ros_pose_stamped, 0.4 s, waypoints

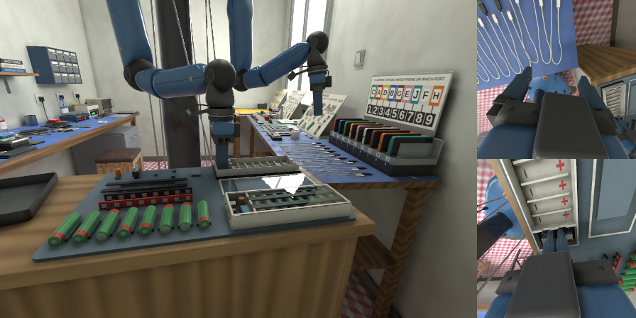R 434 -57 893, 0 0 -100, 95 -32 0, 7. L 379 360 1008, 13 6 -99, 65 -76 4, 94. Base. Camera 926 -296 1102, -81 48 -33, 51 86 1
right_pose: {position: {x: 0.4341, y: -0.0570, z: 0.8926}, orientation: {x: -0.811, y: -0.584, z: -0.001, w: 0.001}}
right_gripper: {position: 0.0068}
left_pose: {position: {x: 0.3794, y: 0.3598, z: 1.0076}, orientation: {x: -0.935, y: -0.347, z: -0.073, w: 0.005}}
left_gripper: {position: 0.0940}
base: {forward: 0.0000, left: 0.0000, turn_left: 0.000}

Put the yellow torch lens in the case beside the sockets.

right_pose: {position: {x: 0.4342, y: -0.0568, z: 0.8924}, orientation: {x: -0.811, y: -0.584, z: -0.001, w: 0.000}}
right_gripper: {position: 0.0218}
left_pose: {position: {x: 0.3794, y: 0.3599, z: 1.0075}, orientation: {x: -0.935, y: -0.347, z: -0.073, w: 0.004}}
base: {forward: 0.0001, left: 0.0000, turn_left: 0.000}
